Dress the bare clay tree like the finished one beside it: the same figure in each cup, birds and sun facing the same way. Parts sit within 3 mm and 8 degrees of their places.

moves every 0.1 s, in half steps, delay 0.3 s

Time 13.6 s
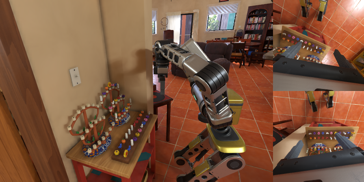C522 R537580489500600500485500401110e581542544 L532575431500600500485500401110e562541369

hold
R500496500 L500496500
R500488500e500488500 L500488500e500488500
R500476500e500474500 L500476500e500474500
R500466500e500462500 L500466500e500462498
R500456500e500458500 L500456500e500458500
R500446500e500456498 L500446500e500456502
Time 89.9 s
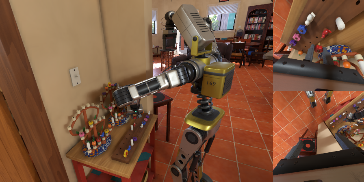C522 R561535536500600500428500430110e629498553 L486651490493591542401500484028e484569403

L421444447
L421446447
L421448445
L419450445
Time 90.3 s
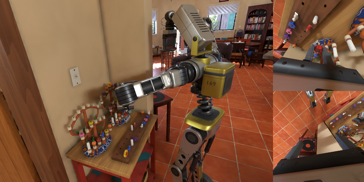C522 R561535536500600500428500430110e629498553 L470638479493590542401500484028e489562391

L417452445
L416454443
L416458443
L418464443
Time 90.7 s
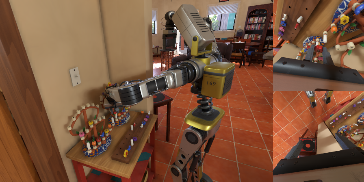C522 R561535536500600500428500430110e629498553 L453627467493591542401500484028e493559385

L423472447
L433484454
L449500468
L474518483
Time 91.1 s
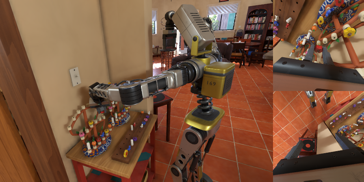C522 R561535536500600500428500430110e629498553 L433618454494590542401501484028e493558385

L491522493
hold
hold
L500500500500502500500
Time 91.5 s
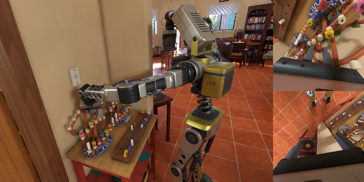C522 R561535536500600500428500430110e629498553 L428621450493591542401500484028e491559388

hold
hold
hold
L500512500
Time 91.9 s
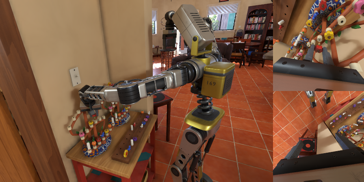C522 R561535536500600500428500430110e629498553 L428621450494591542401500485028e491559388

L500524500
L500524500
L500518500
L502510500
hold
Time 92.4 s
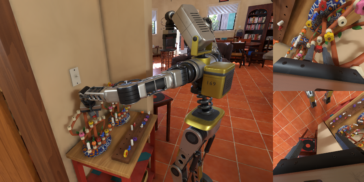C522 R561535536500600500428500430110e629498553 L428625450494591542401500485028e490560389

hold
hold
L500508500
L498516500
